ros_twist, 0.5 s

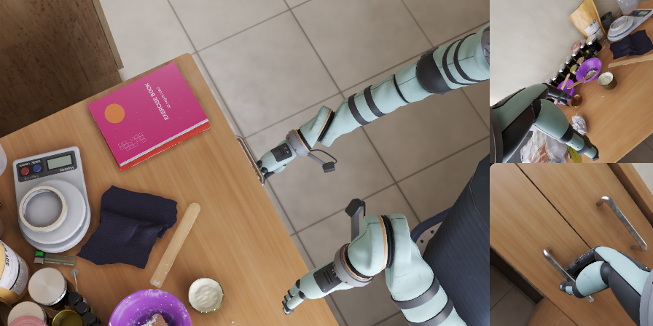R 493 -409 47, 57 0 -82, 82 0 57, 6, tips 13 30 105, 18 50 107, 3 47 108. L 559 -56 491, -1 0 -100, -100 0 1, 81, tips 13 10 103, 18 -89 104, 3 -89 105. Camera 745 149 1791, -13 -33 -94, -89 45 -3

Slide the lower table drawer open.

right_twist: {linear: {x: -0.190, y: -0.001, z: 0.002}, angular: {x: 0.00, y: 0.00, z: 0.00}}
right_gripper: {position: 0.000}
right_thumb: {thumb_x: 0.003, thumb_y: 0.027, thumb_z: -0.011}
right_index: {index_x: -0.001, index_y: -0.019, index_z: -0.009}
right_middle: {middle_x: 0.000, middle_y: -0.007, middle_z: -0.006}
left_twist: {linear: {x: -0.001, y: 0.000, z: 0.001}, angular: {x: 0.00, y: 0.00, z: 0.00}}
left_gripper: {position: 0.081}
left_thumb: {thumb_x: 0.000, thumb_y: 0.000, thumb_z: 0.000}
left_index: {index_x: 0.000, index_y: 0.000, index_z: 0.000}
left_middle: {middle_x: 0.000, middle_y: 0.000, middle_z: 0.000}
